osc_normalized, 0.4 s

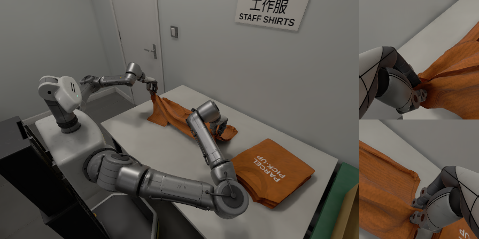R 612 -290 153, 1 0 -100, 100 1 1, 0, tips 17 41 134, 26 53 135, 6 53 135, -11 51 132. L 627 271 153, 0 0 -100, -100 6 0, 0, tips 18 -48 131, 18 -65 136, 6 -62 136, -12 -57 131. Base. Camera 4 -648 792, 54 56 -63, 71 -70 -2

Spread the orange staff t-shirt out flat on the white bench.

[-0.103, -0.004, 0.192, 0.000, 0.000, 0.000, 1.00, 0.000, 0.000, 0.000, 0.000, 0.000, 0.000, 0.000, 0.000, 0.000, 0.000, 0.000, 0.000, -0.136, 0.028, 0.189, -0.001, 0.011, 0.051, 1.00, 0.000, 0.000, 0.000, 0.000, 0.000, 0.000, 0.000, 0.000, 0.000, 0.000, 0.000, 0.000, 0.000, 0.000, 0.000]
